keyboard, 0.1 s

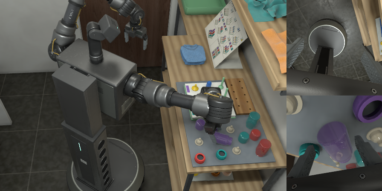R 421 1393 913, 39 91 -17, 44 -2 90, 76. L -16 1172 1376, 0 100 0, 85 0 -52, 110. Base. Camera 1458, 2 76 64, 100 -2 0

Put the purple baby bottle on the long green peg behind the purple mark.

R> d2 f3 k1 q2 l1
